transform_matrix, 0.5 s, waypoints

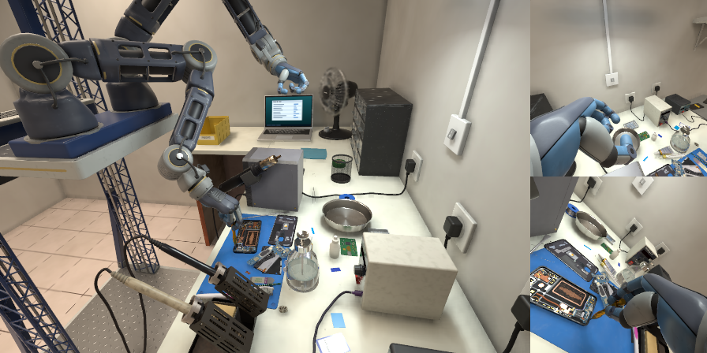R 589 -111 101, 8 8 -99, 98 -16 6, 1, tips 13 33 103, 20 46 105, 4 48 104, -9 32 49. L 723 155 388, 0 -71 -71, -100 0 0, 14, tips 14 -21 91, 14 -58 92, 5 -36 62, -9 -34 55. Camera 813 -630 516, -21 87 -45, 98 20 -6
right matrix: 0.157 0.985 0.077 0.589 0.984 -0.163 0.077 -0.111 0.088 0.064 -0.994 0.101; gripper: 0.001; thumb: 0.013 0.033 0.103; index: 0.020 0.046 0.105; middle: 0.004 0.048 0.104; ring: -0.009 0.032 0.049
left matrix: -0.002 -1.000 0.003 0.723 -0.708 0.000 -0.706 0.155 0.706 -0.004 -0.708 0.388; gripper: 0.014; thumb: 0.014 -0.021 0.091; index: 0.014 -0.058 0.092; middle: 0.005 -0.036 0.062; ring: -0.009 -0.034 0.055

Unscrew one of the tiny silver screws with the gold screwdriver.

right matrix: -0.749 0.662 -0.033 0.587 0.656 0.747 0.108 -0.113 0.096 0.059 -0.994 0.099; gripper: 0.000; thumb: 0.014 0.048 0.097; index: 0.018 0.038 0.102; middle: 0.004 0.038 0.100
left index: 0.015 -0.058 0.092; ring: -0.009 -0.034 0.054
